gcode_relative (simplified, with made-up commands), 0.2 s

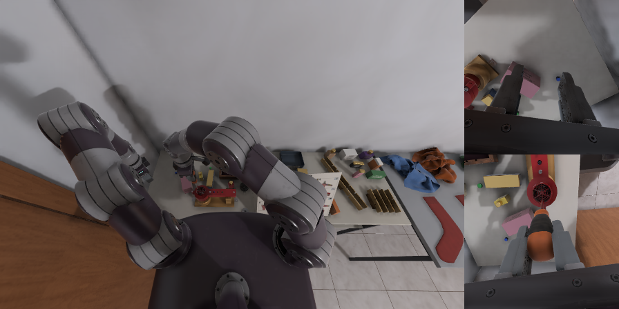R 327 180 1101, 1 -1 -100, -100 -8 -1, 29. L 362 422 1017, -1 -1 -100, 74 68 -1, 46. Base. Head 0 56. Camera 14 3 1729, 56 0 -83, 0 -100 0

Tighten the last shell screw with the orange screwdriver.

T1 G91 G1 X1.9 Y17.6 Z-1.4 A-0.2 B0.3 C23.6 S17.5
